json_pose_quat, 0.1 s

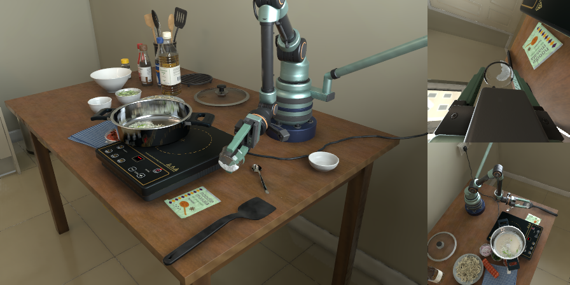R 421 149 116, 92 33 -22, -14 -23 -96, 61. Camera 948 721 556, -57 -69 -45, -76 65 -3
{"arm": {"position": [0.421, 0.149, 0.116], "rotation": [0.479, -0.673, 0.394, -0.403], "gripper": 0.061}}

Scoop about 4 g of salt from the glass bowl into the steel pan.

{"arm": {"position": [0.420, 0.148, 0.124], "rotation": [0.503, -0.650, 0.380, -0.425], "gripper": 0.053}}
